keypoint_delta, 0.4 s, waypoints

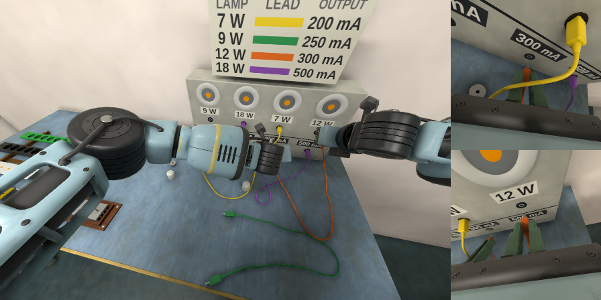R 301 321 353, 10 70 71, 98 6 -19, 12. L 176 409 382, 37 65 67, 92 -34 -18, 12. Base. Head 0 46. Camera 460, 0 72 70, 100 0 0

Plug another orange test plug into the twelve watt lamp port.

R502498516512501498488499502 L502498514489504502511496498 B500500500
